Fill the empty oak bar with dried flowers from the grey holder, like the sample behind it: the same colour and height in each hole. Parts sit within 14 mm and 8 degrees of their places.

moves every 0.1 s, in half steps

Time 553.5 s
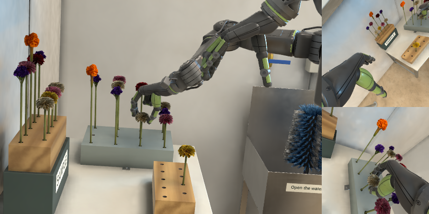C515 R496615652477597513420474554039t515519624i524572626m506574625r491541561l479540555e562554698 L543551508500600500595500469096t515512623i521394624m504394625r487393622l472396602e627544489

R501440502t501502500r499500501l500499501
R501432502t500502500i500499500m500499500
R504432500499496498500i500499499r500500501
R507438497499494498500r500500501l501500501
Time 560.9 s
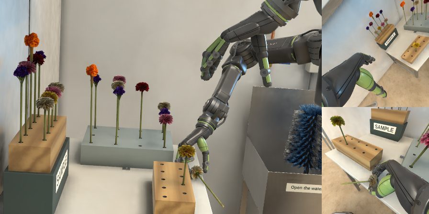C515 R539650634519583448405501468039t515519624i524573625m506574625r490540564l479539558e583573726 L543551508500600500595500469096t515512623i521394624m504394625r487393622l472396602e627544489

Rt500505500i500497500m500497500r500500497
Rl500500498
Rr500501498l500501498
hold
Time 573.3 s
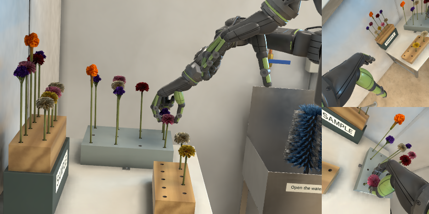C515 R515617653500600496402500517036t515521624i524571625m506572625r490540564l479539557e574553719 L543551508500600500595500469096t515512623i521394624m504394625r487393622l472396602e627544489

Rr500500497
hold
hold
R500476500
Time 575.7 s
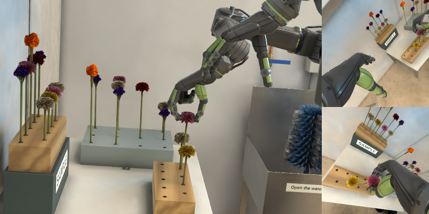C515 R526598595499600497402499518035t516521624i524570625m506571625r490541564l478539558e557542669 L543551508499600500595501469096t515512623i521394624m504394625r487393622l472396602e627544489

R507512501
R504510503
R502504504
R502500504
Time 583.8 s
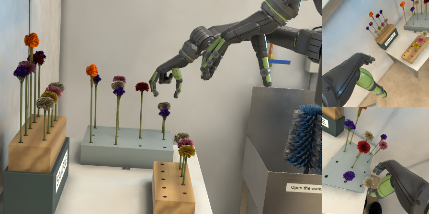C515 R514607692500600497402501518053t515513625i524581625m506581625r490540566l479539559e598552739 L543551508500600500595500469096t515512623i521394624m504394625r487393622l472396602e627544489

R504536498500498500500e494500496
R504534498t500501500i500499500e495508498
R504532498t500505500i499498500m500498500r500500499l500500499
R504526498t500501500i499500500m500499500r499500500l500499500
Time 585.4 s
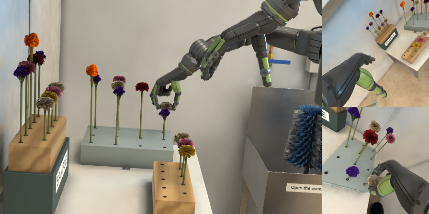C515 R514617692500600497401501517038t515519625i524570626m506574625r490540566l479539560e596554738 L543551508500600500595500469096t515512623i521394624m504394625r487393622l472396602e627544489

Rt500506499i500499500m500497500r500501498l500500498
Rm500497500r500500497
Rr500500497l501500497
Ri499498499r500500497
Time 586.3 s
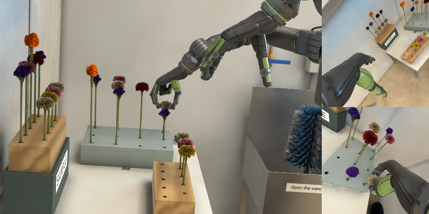C515 R514615692500600497401501517035t515522624i523571625m506573625r490541561l478540555e597553738 L543551508500600500595500469096t515512623i521394624m504394625r487393622l472396602e627544489

R503436501t500501500m500499499r500500501l501500501
R502430499
R506434495i500501500m500499500r500500502
R512444488l500499501
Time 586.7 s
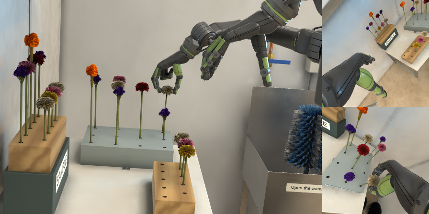C515 R515601691500600496401501517036t515521624i524571625m506573625r490541562l479540556e598551739 L543551508500600500595500469096t515512623i521394624m504394625r487393622l472396602e627544489

R523458469
R534468446t500501500i500499500
R538478422e472480483
R535486403
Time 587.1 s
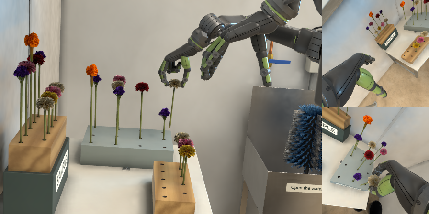C515 R521594680500600496401501517036t515521625i524571625m506573625r490541563l479539557e595548737 L543551508500600500595500469096t515512623i521394624m504394625r487393622l472396602e627544489

R525492395l500500501
R510496391500500500500r500500501
R498498390
R490500392
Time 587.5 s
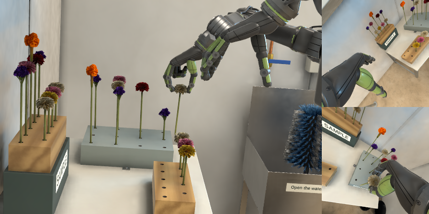C515 R523593657500600497401500517036t515521625i524571625m506573625r490541564l479539558e580544724 L543551508500600500595500469096t515512623i521394624m504394625r487393622l472396602e627544489

R484502394e430478410
R483502395e437482406
R480500394
R480502394
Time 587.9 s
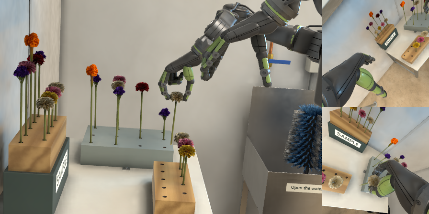C515 R519594633500600497401501517036t515521625i524571625m506573625r490541564l479539558e566541704 L543551508500600500595500469096t515512623i521394624m504394625r487393622l472396602e627544489

R481502396
R483502395
R485502396
R487502395499500503500
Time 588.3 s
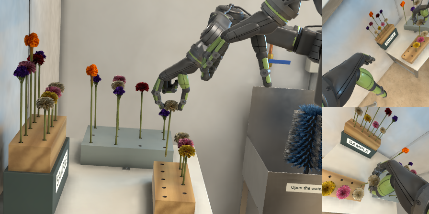C515 R515595612500600497401501517036t515521625i524571625m506573625r490541564l479539558e558541681 L543551508500600500595500469096t515512623i521394624m504394625r487393622l472396602e627544489

R492502395
R498500394
R510498397
R524500402
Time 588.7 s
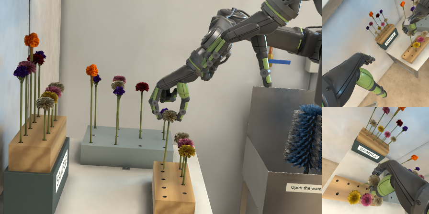C515 R514596585500600497402500517036t515521625i524571625m506573625r490541564l479539558e558542658 L543551508500600500595500469096t515512623i521394624m504394625r487393622l472396602e627544489

R541500414
R554500427e516520428
R552502451e512522452
R542506473e508518470
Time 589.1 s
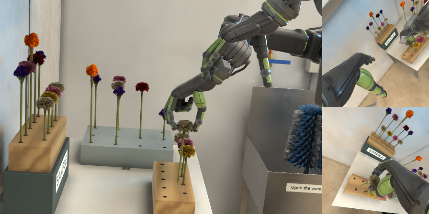C515 R523596569500600497401500517036t515521625i524571625m506573625r490541564l479539558e561545643 L543551508499600500595501469096t515512623i521394624m504394625r487393622l472396602e627544489

R526508490e504512480
R513510498
R504510503
R502506504
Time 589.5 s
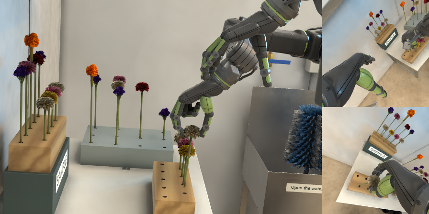C515 R527598567499600497402500517036t515521625i524571625m506573625r490541564l479539558e561547641 L543551508500600500595500469096t515512623i521394624m504394625r487393622l472396602e627544489

hold
R502498504
hold
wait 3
R501496506
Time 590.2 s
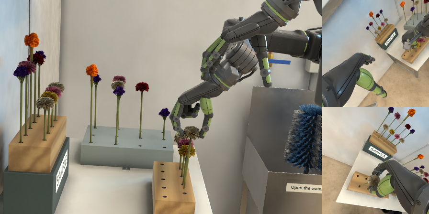C515 R527599567499600497401500517036t515521625i524571625m506573625r490541564l479539558e561547641 L543551508500600500595501469096t515512623i521394624m504394625r487393622l472396602e627544489

hold
hold
hold
R507500501
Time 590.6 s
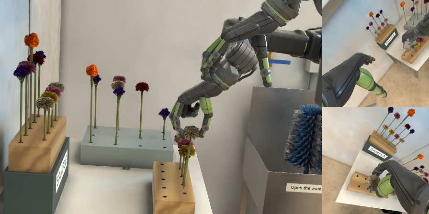C515 R527599567499600497402500517036t515521625i524571625m506573625r490541564l479539558e561547642 L543551508500600500595501469096t515512623i521394624m504394625r487393622l472396602e627544489

R511504499
R507506501
R502506504
R500508504
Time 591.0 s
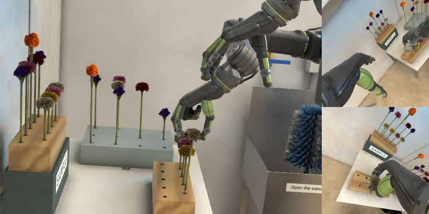C515 R528601567499600497401500517036t515521625i524571625m506573625r490541564l479539558e561548641 L543551508500600500595501469096t515512623i521394624m504394625r487393622l472396602e627544489

R499510507e498520496
R501508506e498524496
R502504504e500516496
Re501508497
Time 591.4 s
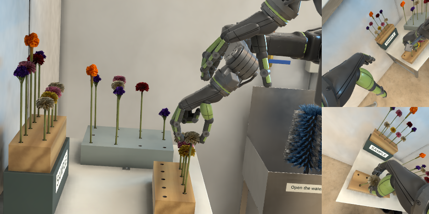C515 R528603568499600497401500517036t515521625i524571625m506573625r490541564l479539558e561551642 L543551508500600500595500469096t515512623i521394624m504394625r487393622l472396602e627544489

R502498504
hold
hold
R499508503
R497520504499500498500
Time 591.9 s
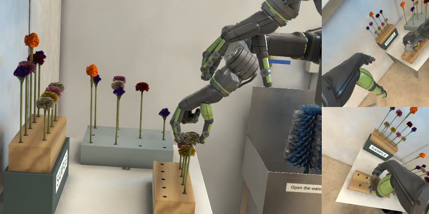C515 R527604568499600497401500517036t515521625i524571625m506573625r490541564l479539558e561552642 L543551508499600500595501469096t515512623i521394624m504394625r487393622l472396602e627544489

R497530504
R499536503499500498500
R501538502
R502534504m500499500
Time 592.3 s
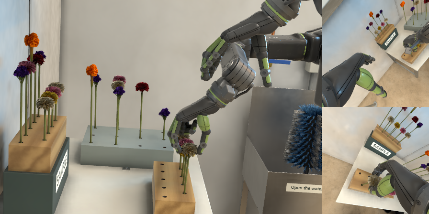C515 R527612568501600496402502517036t515521625i524571625m506573625r490541564l479539558e561556642 L543551508500600500595501469096t515512623i521394624m504394625r487393622l472396602e627544489

R502526504e502524495
R504518503e503526496
R504508503t500501500m500499500
Rt500499500i500501500m500501500
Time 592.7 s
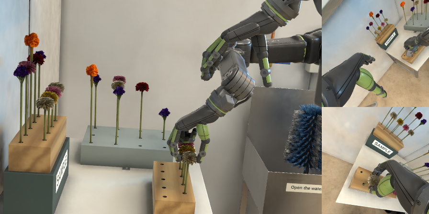C515 R527616568501600496401501517036t515521625i524571625m506573626r490541564l479539558e561560642 L543551508499600500595501469096t515512623i521394624m504394625r487393622l472396602e627544489

Rt500497500i500504500m500503500
Rt500494500i500506500m500506500
Rt500494500i500507500m500506500r500500501l500500501
Rt500496500
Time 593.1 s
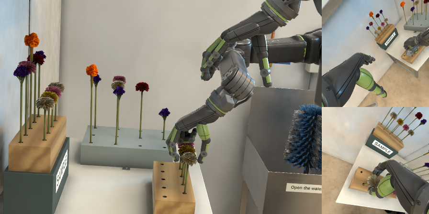C515 R527616568501600496401501517047t515515625i524577625m506578626r490541564l478539558e561560642 L543551508500600500595501469096t515512623i521394624m504394625r487393622l472396602e627544489

Rm500501500r500499501
R502494504t500498500i500502500m500501500r500499501
R502476504
R502454504500502500500
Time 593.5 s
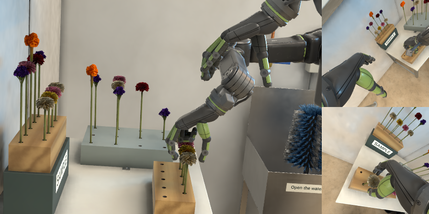C515 R527614568501600496402502517052t515513625i524580625m507580626r491540566l478539559e561559642 L543551508500600500595500469096t515512623i521394624m504394625r487393622l472396602e627544489

R501444506498506501500
R500444509496510500500
R497456512494512501500
R496472515495514503500
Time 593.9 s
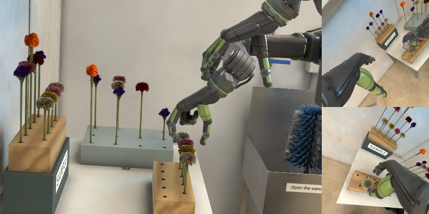C515 R526603569500600493403502524053t515513625i524580625m507580626r491540566l478539559e560554643 L543551508499600500595501469096t515512623i521394624m504394625r487393622l472396602e627544489

R493482519495516503500
R492484524494518501500t500506500i500494500m500493500
R486488536493522503500t500512500i500488500m500487500
R483492548491528504500t500512500i500488500m500487500
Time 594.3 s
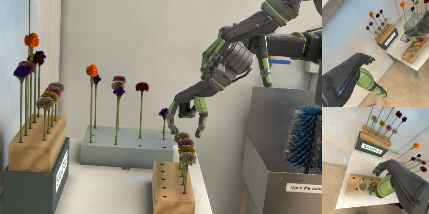C515 R524600574497599489407501537041t515518625i524574625m507573626r491540566l478539559e559553647 L543551508500600500595501469096t515512623i521394624m504394625r487393622l472396602e627544489

R479496557489532505500t500512500i500490500m500494500
R475500563490534507500t500504500i500495500m500495500e490516538
R472502567490534507500t500504500i500497500
R472504567490534507500t500501499i500499500m500497499
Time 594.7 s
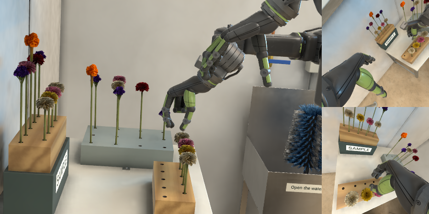C515 R518600587489598482419501559022t515528625i524565625m507565626r491540566l478539559e557555656 L543551508499600500595501469096t515512623i521394624m504394625r487393622l472396602e627544489

R471506569491534509500
R471508569492534511500t500501500e496500538
R470508572494534510500e497490535
R470508572494534510500
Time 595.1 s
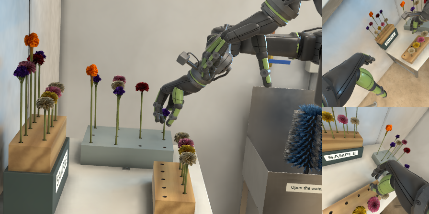C515 R510602602477595481437501578020t515529624i524564625m506563625r491540566l478539559e556555665 L543551508500600500595500469096t515512623i521394624m504394625r487393622l472396602e627544489

R470508572494534510500
R470512572494534512500
R470510570495534513500e499496525
R470510570495534513500e501492521
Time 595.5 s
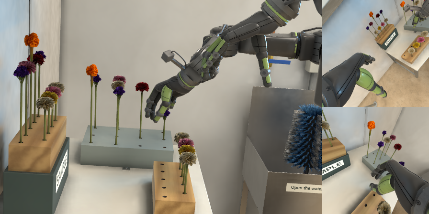C515 R503605617464592484459500591019t515530625i524564625m506563625r491540566l478539559e556556673 L543551508500600500595500469096t515512623i521394624m504394625r487393622l472396602e627544489

R470508570495534513500
R470510570497534512500
R470510570499534512500
R469508568499534512500
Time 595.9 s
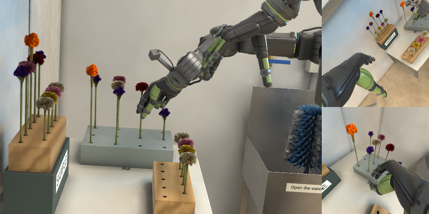C515 R495607632452588493484500599019t515530625i524564625m506563625r491540566l478539559e556557677 L543551508500600500595501469096t515512623i521394624m504394625r487393622l472396602e627544489

R469510568500534509500
R471508565500532504500
R478506551500524500500
R484502536500518500500
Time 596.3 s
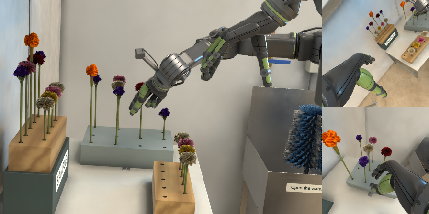C515 R488609646449586504507500600019t515530625i524564625m506563625r491540566l478539559e557559678 L543551508500600500595500469096t515512623i521394624m504394625r487393622l472396602e628544489

R492500524500512500500
R496500515500506500500
R498500510500504500500
R499500507
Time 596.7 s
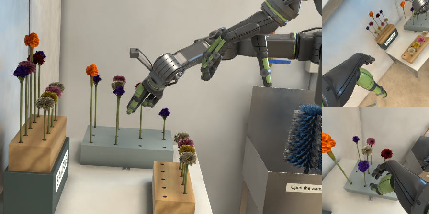C515 R486610650449586507514500599019t515530625i524564625m506563625r491540566l478539559e557559677 L543551508500600500595501469096t515512623i521394624m504394625r487393622l472396602e628544489

hold
R502498504
hold
hold
R490500507499500503500
